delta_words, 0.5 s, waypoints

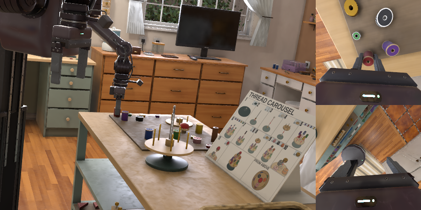R -193 203 1107, -1 100 0, -33 0 -94, 110. L -121 509 2038, 0 100 0, 5 0 -100, 31. Base. Camera 542, 3 22 98, 99 -13 0

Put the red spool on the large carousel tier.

R right 0 tipaway 0 L right 1 up 9 near 1 close 30 B500500500
